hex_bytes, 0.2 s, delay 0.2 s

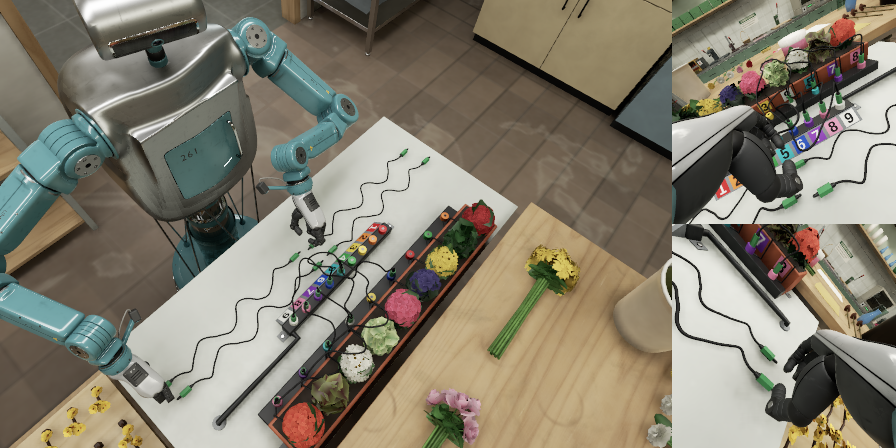R -353 1061 161, -3 100 -4, 78 0 -63, 11, tips 18 29 106, 17 66 107, 6 44 74. L -28 979 514, -17 96 -22, -77 1 64, 11, tips 18 -28 106, 17 -66 108, 7 -44 75. Base. Camera 1945, 5 87 50, 100 -5 0

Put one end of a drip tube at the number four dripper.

800800800800800800E1B80080080080080080080080080080B8649657F568181FE13800800800800800800800800800800800800
